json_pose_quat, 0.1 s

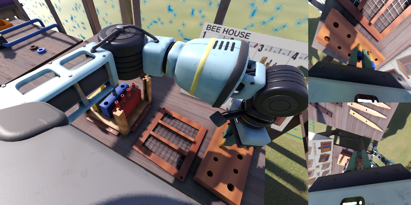R 440 -365 302, 0 0 -100, -86 -51 0, 14. L 439 -77 100, 0 0 -100, 92 40 0, 14. Base. Head 29 52. Camera 188 36 484, 55 30 -78, 48 -88 0
{"right": {"position": [0.440, -0.365, 0.302], "rotation": [0.000, 0.868, -0.497, -0.002], "gripper": 0.014}, "left": {"position": [0.439, -0.077, 0.100], "rotation": [0.000, -0.547, -0.837, -0.001], "gripper": 0.014}, "base": [0.000, 0.000, 0.000], "head": [0.500, 0.899]}

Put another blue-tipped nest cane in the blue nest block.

{"left": {"position": [0.439, -0.077, 0.104], "gripper": 0.008}}
